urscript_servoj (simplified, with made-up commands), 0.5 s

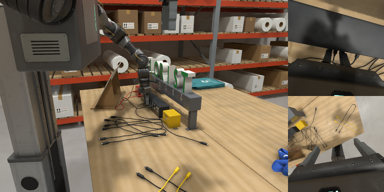R joints 152 7 -126 123 -34 39 -154, 380 -76 534, 0 0 -100, 0 -100 0, 110. L joints 41 72 -87 85 -41 -11 113, 353 581 45, 8 2 -100, 26 -96 1, 23. Torso joints 919. Base. Camera 270 -728 530, 5 95 -32, 100 -5 -1
right: servoj([2.6592, 0.1164, -2.2024, 2.1467, -0.5979, 0.6868, -2.6876])
right: rq_move(0)
left: servoj([0.7218, 1.2561, -1.5143, 1.4749, -0.7082, -0.1955, 1.9646])
left: rq_move(202)
set_torso([0.919])
set_base([0.000, 0.000, 0.0000])

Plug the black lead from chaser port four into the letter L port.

right: servoj([2.6588, 0.1171, -2.2025, 2.1475, -0.5980, 0.6861, -2.6875])
left: servoj([0.7295, 1.2857, -1.5056, 1.5271, -0.7281, -0.2111, 1.9823])
set_base([0.000, 0.000, -0.0003])
